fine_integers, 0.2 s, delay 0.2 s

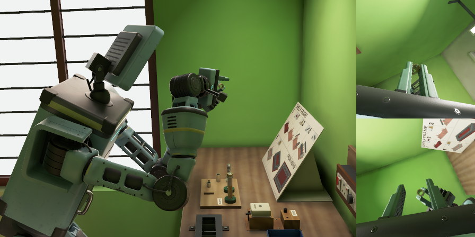R 540 -8 414, 56 81 -17, -15 -10 -98, 40. L 526 88 398, 58 -66 48, -62 2 78, 14. Base. Camera 500 -1390 662, -8 97 -25, 100 7 -4
53988,-802,41374,-16618,5743,-3918,4049,52597,8798,39811,11242,1383,10673,1447,0,0,0

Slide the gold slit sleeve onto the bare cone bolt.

53290,2093,40934,-16621,5740,-3919,4049,52602,8791,39782,11251,1373,10673,0,4,1,0
